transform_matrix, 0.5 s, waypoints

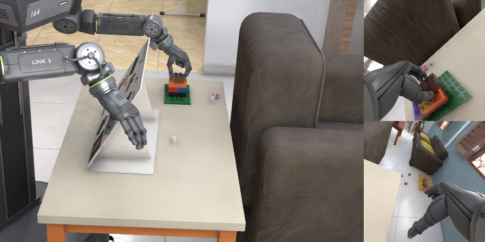R 520 -228 242, 0 0 -100, 100 0 0, 81, tips 13 -10 103, 18 89 104, 3 90 105, -11 90 102, -24 88 86. L 272 499 86, 0 0 -100, -88 -48 0, 26, tips 14 -21 104, 20 -59 105, 5 -59 104, -8 -36 47, -18 -35 43. Base. Camera 1198 -1279 923, -40 80 -45, 88 47 5
right matrix: 0.000 1.000 -0.002 0.520 1.000 0.000 0.001 -0.228 0.001 -0.002 -1.000 0.242; gripper: 0.081; thumb: 0.013 -0.010 0.103; index: 0.018 0.089 0.104; middle: 0.003 0.090 0.105; ring: -0.011 0.090 0.102; little: -0.024 0.088 0.086
left matrix: 0.483 -0.876 0.000 0.272 -0.876 -0.483 0.000 0.499 0.000 0.000 -1.000 0.086; gripper: 0.026; thumb: 0.014 -0.021 0.104; index: 0.020 -0.059 0.105; middle: 0.005 -0.059 0.104; ring: -0.008 -0.036 0.047; little: -0.018 -0.035 0.043
base: 0.000 0.000 0.000

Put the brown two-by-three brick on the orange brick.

right matrix: 0.000 1.000 -0.001 0.520 1.000 0.000 0.001 -0.228 0.001 -0.001 -1.000 0.242
left matrix: 0.483 -0.876 -0.002 0.272 -0.876 -0.483 -0.002 0.499 0.000 0.003 -1.000 0.074; gripper: 0.011; thumb: 0.017 -0.051 0.092; index: 0.018 -0.043 0.100; middle: 0.004 -0.044 0.099; ring: -0.009 -0.036 0.047; little: -0.018 -0.034 0.043
